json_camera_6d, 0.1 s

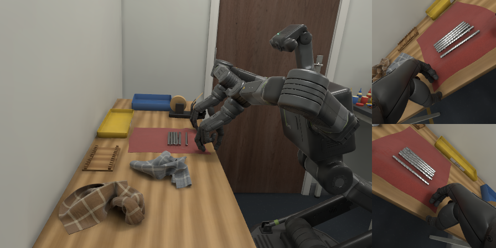R 71 13 1267, -2 95 32, -100 0 -6, 30, tips 15 24 125, 23 69 126, 6 69 125, -10 40 66, -21 39 59. L 84 81 1066, -1 95 32, 100 0 6, 30, tips 15 -24 124, 24 -69 125, 6 -69 125, -10 -40 66, -21 -39 60. Base. Camera 1231, 6 -95 -32
{"right": {"position": [0.071, 0.013, 1.267], "rotation": [0.057, 0.319, -0.946, -0.998, -0.005, -0.062], "gripper": 0.030, "thumb": [0.015, 0.024, 0.125], "index": [0.023, 0.069, 0.126], "middle": [0.006, 0.069, 0.125], "ring": [-0.010, 0.040, 0.066], "little": [-0.021, 0.039, 0.059]}, "left": {"position": [0.084, 0.081, 1.066], "rotation": [-0.058, -0.317, 0.947, 0.998, -0.005, 0.059], "gripper": 0.030, "thumb": [0.015, -0.024, 0.124], "index": [0.024, -0.069, 0.125], "middle": [0.006, -0.069, 0.125], "ring": [-0.010, -0.040, 0.066], "little": [-0.021, -0.039, 0.060]}, "base": [0.000, 0.000, 0.000]}

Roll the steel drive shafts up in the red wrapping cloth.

{"right": {"position": [0.069, 0.013, 1.267], "rotation": [0.057, 0.318, -0.946, -0.998, -0.008, -0.063], "gripper": 0.030, "thumb": [0.015, 0.025, 0.125], "index": [0.024, 0.070, 0.126], "middle": [0.006, 0.069, 0.125], "ring": [-0.010, 0.040, 0.066], "little": [-0.021, 0.040, 0.059]}, "left": {"position": [0.082, 0.081, 1.065], "rotation": [-0.058, -0.317, 0.947, 0.998, -0.001, 0.060], "gripper": 0.030, "thumb": [0.015, -0.024, 0.124], "index": [0.024, -0.069, 0.126], "middle": [0.006, -0.070, 0.126], "ring": [-0.010, -0.040, 0.066], "little": [-0.021, -0.039, 0.060]}, "base": [0.000, 0.000, 0.000]}
